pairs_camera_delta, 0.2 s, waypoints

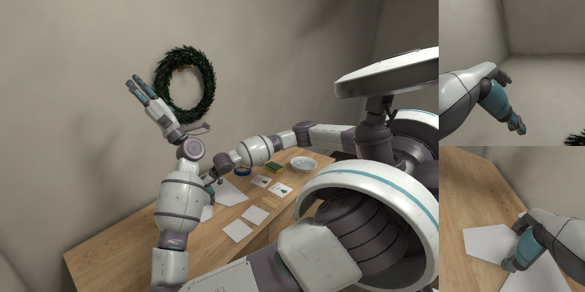R -86 290 1187, 6 89 45, -99 -1 16, 88, tips 22 11 153, 29 124 155, 6 115 155. L -244 -182 784, -53 -65 55, 40 38 83, 116, tips 22 10 153, 30 -126 155, 6 -127 155. Camera 805, -7 -89 -44

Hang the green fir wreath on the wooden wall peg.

R: position x=-2 y=+2 z=-3 rotation rx=-0.3 ry=-3.2 rz=-1.3 grip=-15 thumb thumb_x=+0 thumb_y=+4 thumb_z=+0 index index_x=+0 index_y=+0 index_z=+1 middle middle_x=+0 middle_y=-3 middle_z=+0 | L: position x=+0 y=+0 z=+0 grip=+1 thumb thumb_x=+0 thumb_y=+0 thumb_z=+0 index index_x=+0 index_y=+0 index_z=+0 middle middle_x=+0 middle_y=+1 middle_z=+0
